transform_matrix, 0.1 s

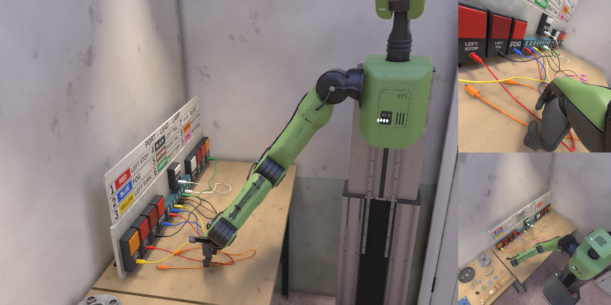R 314 -530 29, 3 -23 -97, -91 -41 7, 13, tips 17 27 106, 17 67 108, 6 43 74, -10 40 66. Base. Camera 1328 -44 877, -86 -33 -39, -34 94 -4
matrix: 0.417 -0.909 0.029 0.314 -0.882 -0.412 -0.231 -0.530 0.222 0.070 -0.972 0.029; gripper: 0.013; thumb: 0.017 0.027 0.106; index: 0.017 0.067 0.108; middle: 0.006 0.043 0.074; ring: -0.010 0.040 0.066
base: 0.000 0.000 0.000

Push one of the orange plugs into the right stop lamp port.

matrix: 0.415 -0.909 0.036 0.317 -0.880 -0.411 -0.236 -0.535 0.229 0.066 -0.971 0.027; gripper: 0.011; thumb: 0.017 0.029 0.106; index: 0.017 0.066 0.108; middle: 0.006 0.044 0.074
